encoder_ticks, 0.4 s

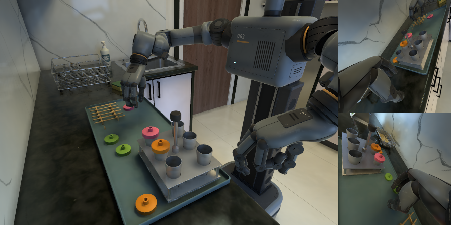R joints 52 68 -50 119 65 -60 30, 588 -138 125, 1 -1 -100, 83 55 1, 31, tips 17 23 123, 26 70 124, 6 70 124, -13 40 67. L joints 109 102 -113 114 119 -42 -22, 547 335 157, 0 -1 -100, -76 66 -1, 54, tips 17 -11 124, 27 -82 125, 6 -82 124, -13 -40 67. Torso joints 629. Base. Camera 851 463 428, -49 -73 -48, -82 57 -2
2645,2822,1477,3399,2784,1361,2384,31,17,23,123,26,70,124,6,70,124,-13,40,67,3285,3209,764,3341,3407,1570,1797,54,17,-11,124,27,-82,125,6,-82,124,-13,-40,67,629,0,0,2048

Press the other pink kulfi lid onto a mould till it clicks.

2514,3023,1527,3442,2866,1492,2320,31,17,23,123,25,70,124,6,71,124,-13,40,66,3288,3210,766,3341,3406,1564,1799,54,17,-11,124,27,-82,125,6,-82,124,-13,-40,66,626,0,0,2048
